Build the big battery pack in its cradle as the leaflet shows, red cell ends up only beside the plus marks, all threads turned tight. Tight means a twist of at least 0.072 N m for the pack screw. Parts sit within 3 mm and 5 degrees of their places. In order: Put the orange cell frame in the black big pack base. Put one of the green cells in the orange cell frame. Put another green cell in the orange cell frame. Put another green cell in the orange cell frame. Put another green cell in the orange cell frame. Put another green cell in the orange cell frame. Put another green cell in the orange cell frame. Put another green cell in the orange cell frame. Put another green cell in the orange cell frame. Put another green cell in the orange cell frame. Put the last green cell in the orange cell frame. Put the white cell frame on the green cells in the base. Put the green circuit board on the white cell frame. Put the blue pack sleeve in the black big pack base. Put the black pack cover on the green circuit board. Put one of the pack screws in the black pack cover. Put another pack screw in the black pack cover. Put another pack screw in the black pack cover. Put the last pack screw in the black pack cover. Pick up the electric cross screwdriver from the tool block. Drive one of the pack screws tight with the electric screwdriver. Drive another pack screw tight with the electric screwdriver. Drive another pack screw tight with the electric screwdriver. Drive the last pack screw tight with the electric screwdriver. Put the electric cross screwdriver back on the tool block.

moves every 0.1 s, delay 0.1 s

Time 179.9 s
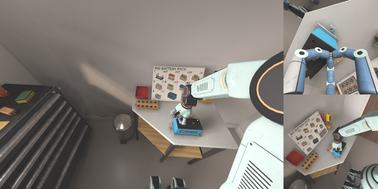C546 R564644333500600500493500600006t500490632i510505633m490505632e557519272

R500502500
R500502500
R500502500
R500502500
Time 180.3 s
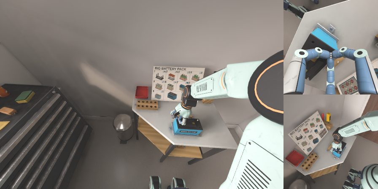C546 R564645333500600500493500600006t500490632i510505633m490505632e557520273

hold
R500501500
hold
hold
hold
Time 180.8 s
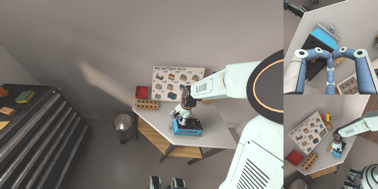C546 R564646333500600500493500600006t500490632i510505633m490505632e557520273

Rt500500499m501500499
R500501500t500499500i499500500m501500500
Rt500498500i502501500m498501500
Rt500498500
hold
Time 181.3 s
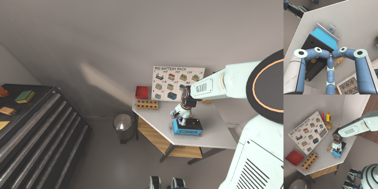C546 R564646333500600500493500600008t500488632i511506633m489506632e557520273

hold
hold
Rt500499500m500501500
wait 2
R500490501i500501500
R502481503t500498500i501501500m498501500
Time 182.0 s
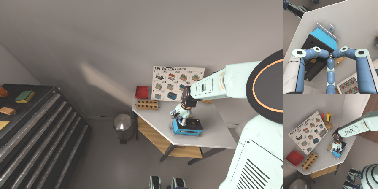C546 R564646333500600500493500600011t500486632i512506633m489507632e557519272

R509480510500502500500
R516486520500504500500i501501500
R522499529500505500500
R525512532500506500500
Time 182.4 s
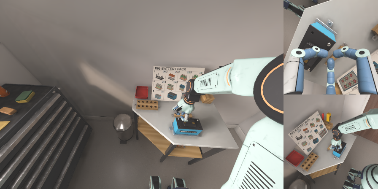C546 R569638339500600500497500600014t500484632i513507633m487508632e559521275

R524524531500506500500
R521532527500505500500
R516536520501504499500
R510534513501502499500
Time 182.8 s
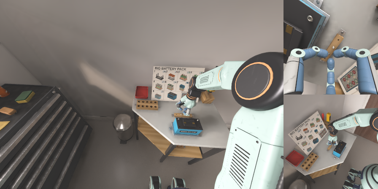C546 R579650352499600499505501600015t500484632i513508633m487508632e564532289

R505527506
R501518502501501500500
R500509500
hold
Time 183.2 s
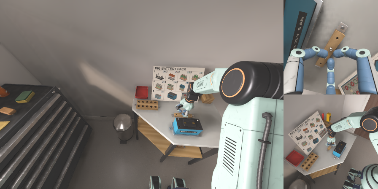C546 R581660354500600500507500600015t500484632i513508633m487508632e566537294

hold
hold
R500505499
R499510499
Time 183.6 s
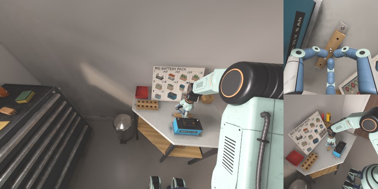C546 R581661354500600500507500600015t500484632i513508633m487508632e566537294

R499512500
R500512500
R500509500
R500506500
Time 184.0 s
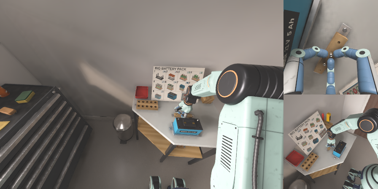C546 R581666354500600500507500600015t500484632i513508633m487508632e566540296

hold
hold
Rt500505501i496498501m504498501
hold
Ri496498500
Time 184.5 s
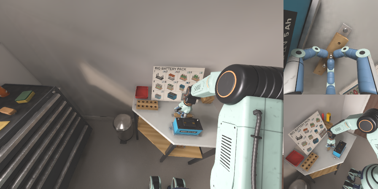C546 R581666354500600500507500600011t500487632i511507633m488507632e566540296

Rt500505500i496497500m504497500
Rt500500499i499499499m501499499
Rt500501499i498499498m502499498
hold
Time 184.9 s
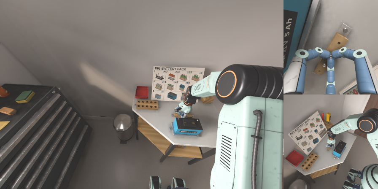C546 R581666354500600500507500600006t500489633i509505633m490506633e566540296

hold
hold
hold
R500497500
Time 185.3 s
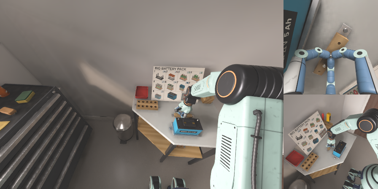C546 R581666354500600500507500600005t500490632i509506632m490506632e566540296

R500493500
R500486500
R500479499500499500500
R498469495500496500500
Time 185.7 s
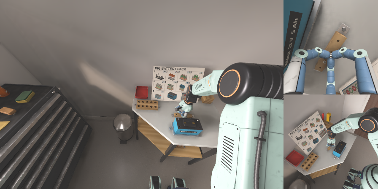C546 R581660354500600500506500600006t500489632i509506632m490506632e566536293

R495462490500492500500
R492464484500488500500
R490470481499485500500
R489477479499484500500
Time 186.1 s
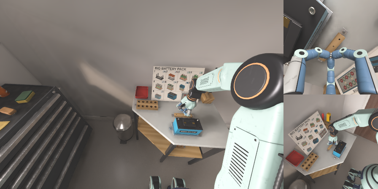C546 R578645348500600500489500599006t500489632i509506632m490506632e563526282

R488482478499483500500
R488486477500482500500
R488490477500483500500
R488494477499482500500
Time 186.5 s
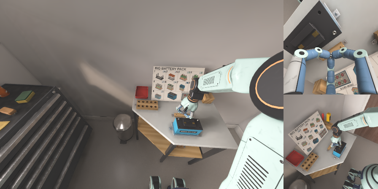C546 R573639338500600501464499593006t500489632i509506632m490506632e560519272

R488497477499482500500
R488501477500482500500
R488504477500482500500
R489506479499484500500
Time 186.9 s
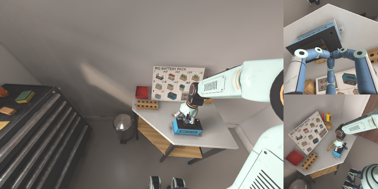C546 R567639327500600501439500579006t500489632i509506632m490506632e557516265

R490507482499486500500
R493506486500489500500
R495505489500492501500
R497502494499496501500
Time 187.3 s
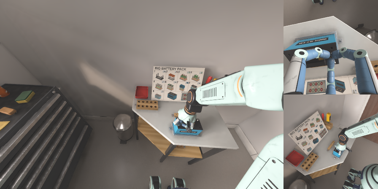C546 R564641321500600500426500567006t500489632i509506632m490506632e556514262

hold
hold
hold
R500501501
R500503501
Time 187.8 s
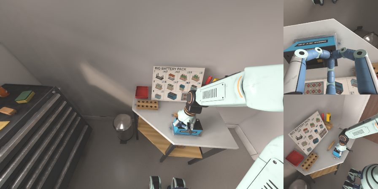C546 R563641320500600499426500567006t500489632i509506632m490506632e556514262

R500504501
R500504500t500502499i499499500m501499500
R500504500
R500504500
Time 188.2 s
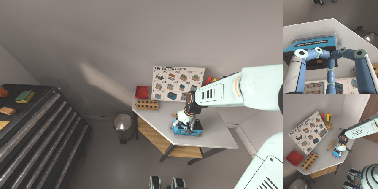C546 R563643321500600499426500567006t500490632i509506632m490506632e557515264

R500504500
R500503500
R500502500
R500502500
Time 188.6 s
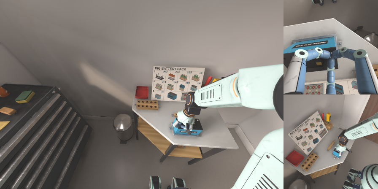C546 R563645321500600499426500567006t500490632i510506633m490506633e557516265

R500502500
R500502499
R500502499
R500502500
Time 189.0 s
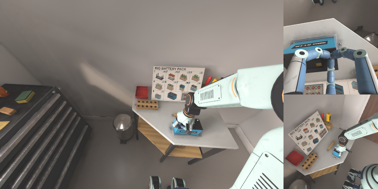C546 R563645320500600499426500567006t500490632i510506633m490506633e557516265

hold
hold
hold
Rt500501499i497499498m502499499
hold
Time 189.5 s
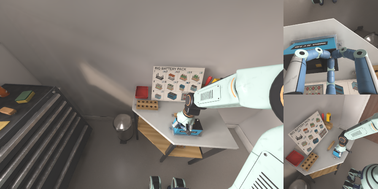C546 R563646320500600499426500567006t500490632i510506633m490506633e557516266

hold
R500499500
R500498500
R500497500
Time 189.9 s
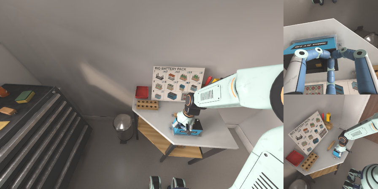C546 R563645320500600500426500567005t500490632i509506633m490506633e557516265

R500496500
R500494500
R500494500
R500496500
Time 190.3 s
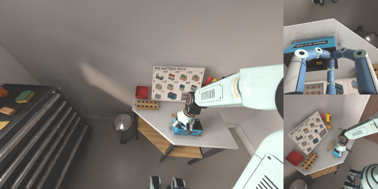C546 R563643320500600499426500567005t500490632i509506633m490506633e557515264

hold
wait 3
R500501500
hold
R500501500
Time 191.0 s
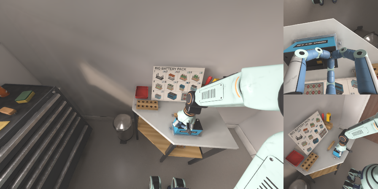C546 R563643320500600499426500567005t500490632i509506633m490506633e557515263

R500502500
R500503500
R500503500
R500503500
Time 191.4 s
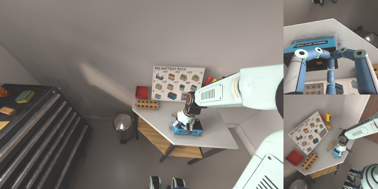C546 R563644320500600499426500567005t500490632i509506633m490506633e557515264

R500503500
R500502500
R500502500
R500502500
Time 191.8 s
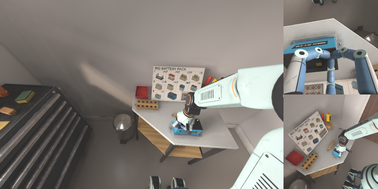C546 R563645320500600500426500567005t500490632i509506633m490506633e557516265

R500502500
hold
hold
hold
